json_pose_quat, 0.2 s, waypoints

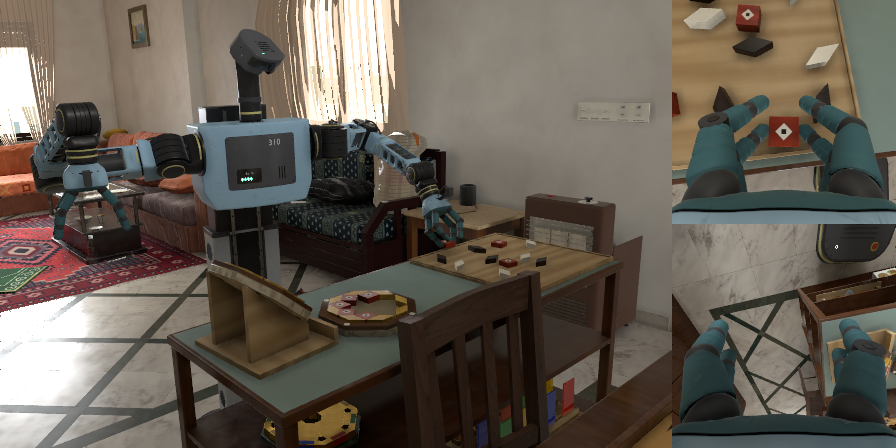R 337 -464 1061, 0 0 -100, 0 100 0, 112, tips 19 -66 131, 19 66 131, -19 66 131, -19 -66 131. L 309 488 881, 60 5 -80, 8 -100 0, 30, tips 19 23 131, 19 -23 131, -19 -25 132, -19 25 132. Base. Camera 1638 -563 1342, -86 44 -24, 46 88 -4
{"right": {"position": [0.337, -0.464, 1.061], "rotation": [0.001, 0.000, -1.000, 0.000], "gripper": 0.112, "thumb": [0.019, -0.066, 0.131], "index": [0.019, 0.066, 0.131], "middle": [-0.019, 0.066, 0.131], "ring": [-0.019, -0.066, 0.131]}, "left": {"position": [0.309, 0.488, 0.881], "rotation": [0.012, -0.948, -0.039, -0.316], "gripper": 0.030, "thumb": [0.019, 0.023, 0.131], "index": [0.019, -0.023, 0.131], "middle": [-0.019, -0.025, 0.132], "ring": [-0.019, 0.025, 0.132]}, "base": [0.000, 0.000, 0.000]}

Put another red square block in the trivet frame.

{"right": {"position": [0.337, -0.463, 1.061]}, "left": {"position": [0.309, 0.487, 0.882], "index": [0.019, -0.024, 0.131], "middle": [-0.019, -0.022, 0.130], "ring": [-0.019, 0.022, 0.130]}}
